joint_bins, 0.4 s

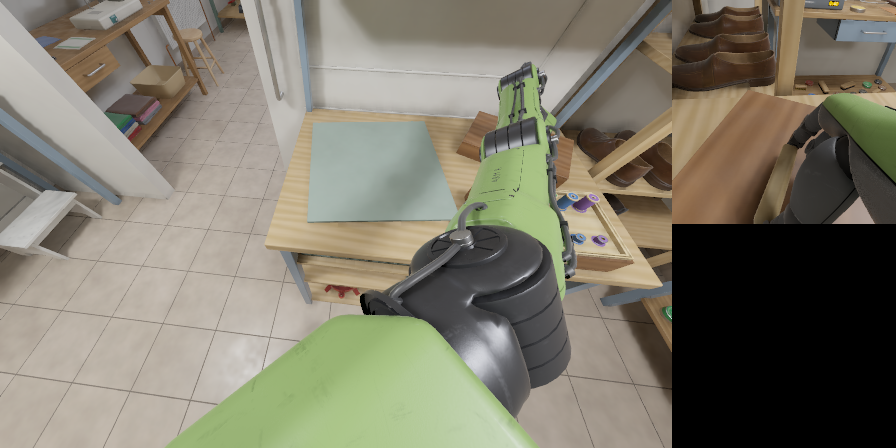R joints 43 68 23 -76 114, 249 -872 929, 17 -43 -89, -93 -36 0, 51, tips 15 1 125, 15 90 125, 6 43 69, -10 40 61. Torso joints 640. Base. Camera 106 -41 1380, 43 -31 -85, -59 -81 0

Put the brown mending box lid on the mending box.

130 131 134 121 125 96 128 128 128 128 128 128 128 128 126 128 129 125 128 128 128 128
